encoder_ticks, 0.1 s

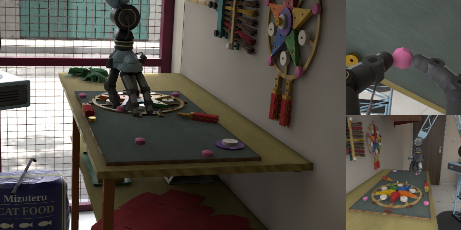R joints 16 17 -8 135 5 28 58, 467 -178 88, 0 0 -100, 6 -100 0, 25, tips 0 -26 176, 30 94 176, 0 21 177, -30 94 176. Torso joints 468. Base. Camera -670 -1577 517, 68 69 -25, 72 -69 5
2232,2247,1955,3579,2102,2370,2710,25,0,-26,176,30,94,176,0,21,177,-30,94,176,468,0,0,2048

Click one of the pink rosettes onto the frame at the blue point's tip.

2158,2258,1959,3559,2101,2374,2886,10,0,-14,172,30,94,176,0,4,171,-30,94,176,467,0,0,2048
